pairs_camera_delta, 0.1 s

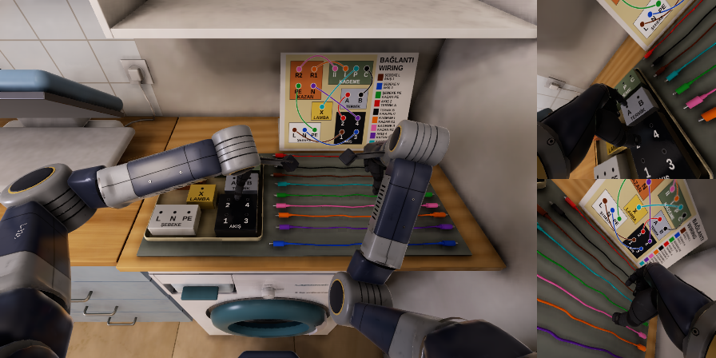R 264 -4 619, 19 66 73, 0 -74 67, 41, tips 15 7 125, 15 82 126, 6 44 75, -10 40 67, -21 39 60. L -75 8 619, -18 66 73, 0 75 -67, 45, tips 15 -4 125, 15 -85 126, 6 -44 75, -10 -40 66, -21 -39 60. Base. Head 0 48. Camera 1456, 0 -67 -75

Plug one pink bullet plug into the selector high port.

R: position x=+48 y=+11 z=+1 rotation rx=+0.4 ry=+4.1 rz=-3.7 grip=-15 thumb thumb_x=+0 thumb_y=+11 thumb_z=+0 index index_x=+0 index_y=-12 index_z=+0 middle middle_x=+0 middle_y=+0 middle_z=+0 ring ring_x=+0 ring_y=+0 ring_z=+1 little little_x=+0 little_y=+0 little_z=+0 | L: position x=+47 y=+17 z=+1 rotation rx=-0.1 ry=-4.1 rz=+3.7 grip=-10 thumb thumb_x=+0 thumb_y=-8 thumb_z=-1 index index_x=+0 index_y=+11 index_z=+0 middle middle_x=+0 middle_y=+0 middle_z=+0 ring ring_x=+0 ring_y=-1 ring_z=-1 little little_x=+1 little_y=+0 little_z=+0 | base forward=+0 left=+0 turn_left=+0.0
